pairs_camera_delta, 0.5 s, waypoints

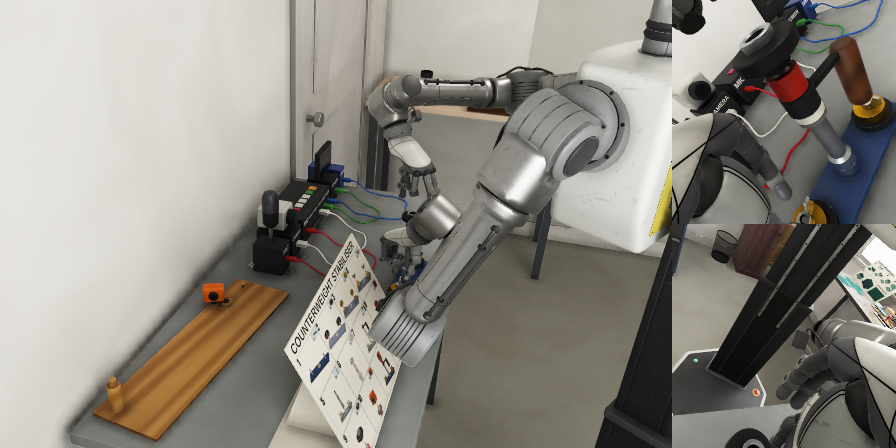R 187 -58 1469, -3 88 48, 55 41 -72, 69, tips 12 8 134, 26 93 135, 7 94 135, -11 43 71. L 153 113 1489, -3 88 48, 62 39 -68, 11, tips 15 -31 134, 17 -69 135, 7 -47 81, -11 -43 72. Base. Camera 1703, 3 -88 -48

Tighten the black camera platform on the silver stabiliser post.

R: position x=-2 y=+8 z=+12 rotation rx=+0.1 ry=-10.7 rz=-5.9 grip=+1 thumb thumb_x=+0 thumb_y=-1 thumb_z=+0 index index_x=+0 index_y=+0 index_z=+0 middle middle_x=+0 middle_y=+0 middle_z=+0 ring ring_x=+0 ring_y=+0 ring_z=+0 | L: position x=+0 y=+0 z=+0 rotation rx=+0.0 ry=+0.4 rz=+0.4 grip=+1 thumb thumb_x=+0 thumb_y=+0 thumb_z=+0 index index_x=-1 index_y=+0 index_z=+0 middle middle_x=+0 middle_y=+0 middle_z=-1 ring ring_x=+0 ring_y=+0 ring_z=+0 | base forward=+0 left=+0 turn_left=+0.0
